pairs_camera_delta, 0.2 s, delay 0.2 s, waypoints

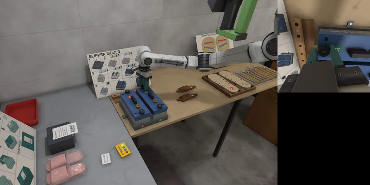R 31 -39 1141, -1 81 58, 63 46 -63, 38. Base. Camera 717, 1 -81 -58

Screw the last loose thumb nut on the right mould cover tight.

position x=+0 y=+0 z=+0 rotation rx=+0.4 ry=-30.6 rz=-22.0 | base forward=+0 left=+0 turn_left=+0.0
